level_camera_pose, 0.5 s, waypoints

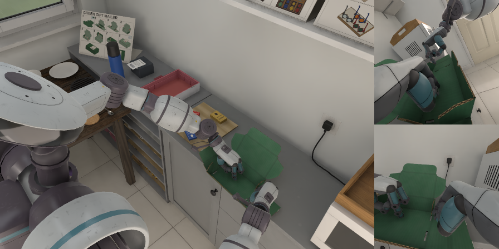R 291 1112 740, -7 81 58, 79 -31 52, 0, tips 30 54 100, 26 59 153, 8 54 93. L 198 1141 846, 25 95 -20, -74 32 59, 0, tips 29 -54 100, 25 -67 156, 8 -54 93. Base. Camera 1958, -1 69 72, 100 1 0
R573778435493581558579469552000t500500500i500500500m500500500 L550785462525595480426532559000t500500500i500500500m500500500 B500500500

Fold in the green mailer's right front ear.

R567778413506582558564453561000t500501500 L549789461524595481426531559000i498492501m501500501
